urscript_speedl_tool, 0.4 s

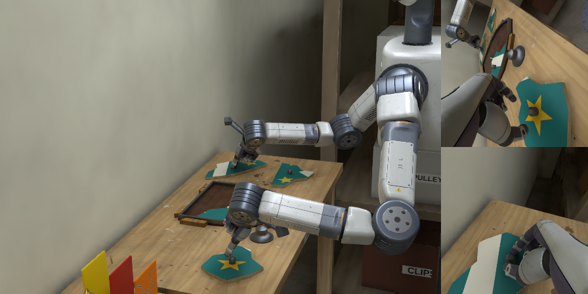R 27 766 1987, -47 86 18, 37 0 93, 5, tips 16 32 125, 16 61 126, 6 44 68, -10 41 60, -22 40 55. L 6 732 1320, -43 89 17, -36 0 -93, 28, tips 15 -17 124, 15 -76 125, 6 -44 74, -10 -40 66, -22 -39 59. Camera 791, -1 33 94, 100 3 0

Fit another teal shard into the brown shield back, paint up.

speedl(in_tool([0.033, -0.051, -0.103, 0.35, -0.01, -0.60]), a=5) # right
rq_move(255) # right
set_thumb([0.000, 0.000, 0.000]) # right
set_index([0.000, 0.000, 0.000]) # right
set_middle([0.000, 0.000, 0.000]) # right
set_ring([0.000, 0.000, 0.000]) # right
set_little([0.000, 0.000, 0.000]) # right
speedl(in_tool([0.000, 0.000, 0.000, 0.00, 0.00, 0.00]), a=5) # left
rq_move(182) # left
set_thumb([0.000, 0.000, 0.000]) # left
set_index([0.000, 0.000, 0.000]) # left
set_middle([0.000, 0.000, 0.000]) # left
set_ring([0.000, 0.000, 0.000]) # left
set_little([0.000, 0.000, 0.000]) # left
